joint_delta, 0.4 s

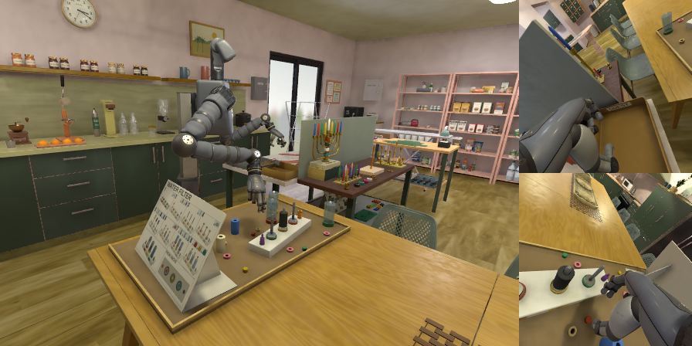R joints -46 47 9 130 4 -94 115, 227 -463 907, 2 0 -100, 2 -100 0, 47, tips 15 16 124, 24 77 126, 7 78 125, -10 41 66, -21 39 60. L joints 4 32 11 117 51 -88 -21, 460 320 1018, 0 0 -100, -86 51 0, 28, tips 16 -17 107, 16 -77 108, 6 -44 74, -10 -41 66, -21 -39 59. Torso joints 839. Base. Camera 55 -1550 1361, 14 95 -27, 99 -14 3

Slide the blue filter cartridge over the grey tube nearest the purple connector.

R430403483508433470605501t500500500i500500500m500500500r500500499l500500500 L501500500501500498501499t500500500i500501500m500500500r500500500l500500500 T499 B500500500
